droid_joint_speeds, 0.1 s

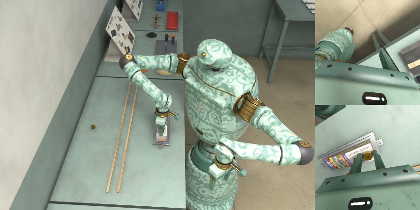R joints 113 28 -110 131 -117 86 -54, 350 -91 74, 1 0 -100, 77 64 1, 33. L joints 129 79 -111 122 136 -114 -10, 400 369 162, 0 0 -100, 100 0 0, 73. Torso joints 261. Base. Camera 1103 860 1251, -47 -62 -64, -80 60 1

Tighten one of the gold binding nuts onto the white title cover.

[0.04, -0.10, -0.04, -0.05, 0.04, 0.03, -0.33, 0.70, 0.00, 0.00, 0.00, -0.01, 0.00, 0.00, -0.01, 0.33, 0.000, 0.000, 0.000, 0.00]
